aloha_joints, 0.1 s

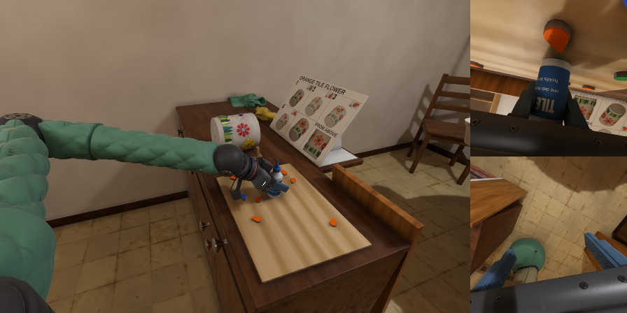R joints 146 67 -126 107 113 -100 35, 651 -473 1131, 0 0 -100, 0 -100 0, 110. L joints 92 69 -102 130 -128 32 -141, 697 202 850, 61 -55 -57, 67 74 0, 39. Torso joints 503. Base. Head 30 30. Camera 137 44 1286, 74 43 -51, 50 -87 0
[1.599, 1.204, -1.783, 2.275, -2.239, 0.557, -2.459, 0.35, 2.543, 1.164, -2.197, 1.860, 1.981, -1.746, 0.617, 1.00, 0.503, 0.000, 0.000, 0.000, 0.522, 0.532]

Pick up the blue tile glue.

[1.607, 1.205, -1.782, 2.276, -2.228, 0.562, -2.466, 0.32, 2.543, 1.164, -2.197, 1.860, 1.981, -1.746, 0.617, 1.00, 0.503, 0.000, 0.000, 0.000, 0.521, 0.532]
